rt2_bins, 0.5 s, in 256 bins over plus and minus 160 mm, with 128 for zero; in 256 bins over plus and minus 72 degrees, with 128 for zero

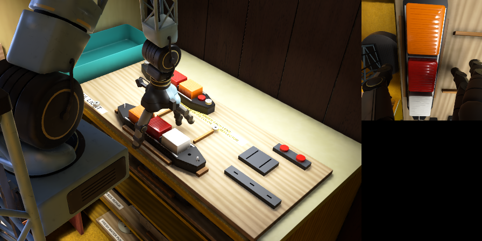R 503 103 56, 1 4 -100, 99 -12 1, 151, tips 0 -87 178, 30 116 164, 0 87 179, -30 113 166. Base. Camera -221 -559 827, 63 50 -60, 64 -76 4

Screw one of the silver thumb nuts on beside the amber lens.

0 128 128 141 128 128 128 8 128 133 128 128 129 127 128 123 128 128 133 124 128 128 128
